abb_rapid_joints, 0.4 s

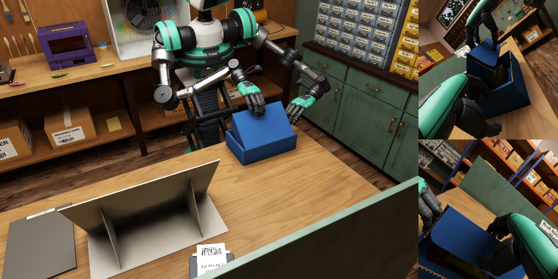R joints 58 20 -62 113 -1 -91 64, 545 7 954, 41 -1 -91, 91 -1 41, 43, tips 15 22 124, 21 79 125, 4 80 125, -12 86 121, -27 76 109. L joints 49 43 -38 76 114 -66 -74, 566 161 871, 12 -45 -88, -20 86 -47, 57, tips 15 -11 125, 21 -83 126, 4 -83 125, -13 -83 122, -28 -85 109. Torso joints 230. Base. Camera 1452 -563 1584, -76 29 -58, 40 92 -6
T_ROB_R: MoveAbsJ [57.7,20.5,-61.7,113.3,-1.3,-90.7,63.6], vmax, fine, tool0;
T_ROB_R: g_MoveTo 42.8;
T_ROB_R: Set_thumb [15.4,21.7,124.0];
T_ROB_R: Set_index [20.7,79.3,125.0];
T_ROB_R: Set_middle [4.4,79.7,125.5];
T_ROB_R: Set_ring [-12.3,86.3,121.3];
T_ROB_R: Set_little [-27.3,76.2,109.2];
T_ROB_L: MoveAbsJ [49.0,43.0,-37.8,75.8,114.3,-65.6,-73.9], vmax, fine, tool0;
T_ROB_L: g_MoveTo 57.3;
T_ROB_L: Set_thumb [14.7,-10.6,124.8];
T_ROB_L: Set_index [21.1,-82.5,125.7];
T_ROB_L: Set_middle [4.0,-83.3,124.7];
T_ROB_L: Set_ring [-12.7,-83.1,121.6];
T_ROB_L: Set_little [-27.8,-85.2,108.8];
Set_torso [230.0];
Set_base [0.0,0.0,0.0];

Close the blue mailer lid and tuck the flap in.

T_ROB_R: MoveAbsJ [55.8,21.9,-64.4,114.4,-7.4,-88.1,66.5], vmax, fine, tool0;
T_ROB_R: g_MoveTo 25.8;
T_ROB_R: Set_thumb [15.7,26.2,123.2];
T_ROB_R: Set_index [20.6,74.4,125.0];
T_ROB_R: Set_middle [4.4,76.8,124.5];
T_ROB_R: Set_ring [-12.3,85.4,121.3];
T_ROB_R: Set_little [-27.3,75.3,109.2];
T_ROB_L: MoveAbsJ [49.3,42.6,-38.9,75.3,112.8,-65.4,-73.6], vmax, fine, tool0;
T_ROB_L: g_MoveTo 42.7;
T_ROB_L: Set_thumb [15.1,-11.3,125.0];
T_ROB_L: Set_index [21.0,-73.6,125.3];
T_ROB_L: Set_little [-27.9,-85.2,108.8];
